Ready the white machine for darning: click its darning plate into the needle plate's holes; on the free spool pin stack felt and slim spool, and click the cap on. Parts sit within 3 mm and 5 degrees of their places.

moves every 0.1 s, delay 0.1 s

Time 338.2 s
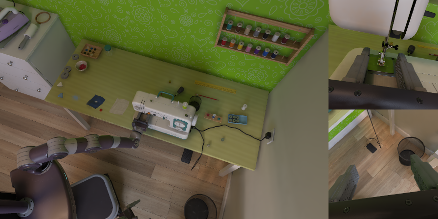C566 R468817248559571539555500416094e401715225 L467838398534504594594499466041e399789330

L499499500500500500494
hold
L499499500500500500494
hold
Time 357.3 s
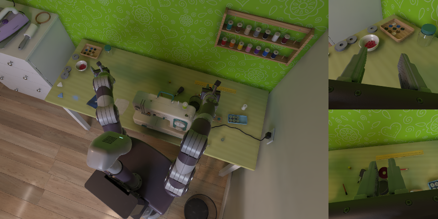C566 R561773406522558578596500473020e523705305 L380823475447541574585527546056e420743392

R504492515503517501500
R502492512503518501500
R500492510503518501500
R497494508503518502500
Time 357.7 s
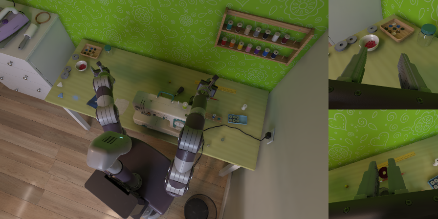C566 R563770413541555572586503449020e520708310 L380823475447541574585527546056e420743392

R494495505503518503500
R490496502502517503500
R488498499502517503500
R485500497502517504500
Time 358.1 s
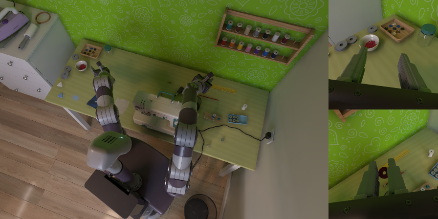C566 R559768415556555561569509428020e516710315 L380823475447541574585527546056e420743392

R482502494501517504500
R478502490500517504500
R475503488499518504500e485510511 Le500501501
R472504485498518504500
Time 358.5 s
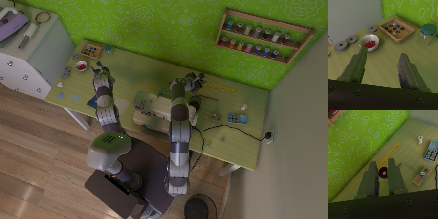C566 R550769412567559545547514413020e511712320 L380823475447541574585527546056e420743392

R469506481498517505500
R466506478497517505500
R463506475496517504500
R460505472495516504500
